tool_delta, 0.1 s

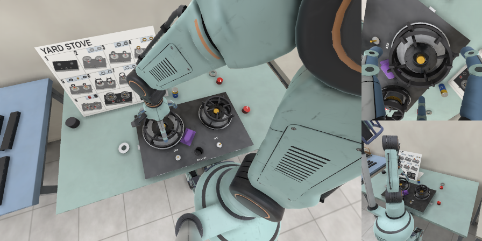R -86 514 233, 0 100 0, -30 0 95, 142, tips 0 -90 142, 78 45 141, -78 45 142. Base. Head -17 66. Camera 664, 0 91 41, 100 0 0

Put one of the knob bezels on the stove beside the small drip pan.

R494504484500500502500t500508503i495498503m505497503 B500500500 E499499
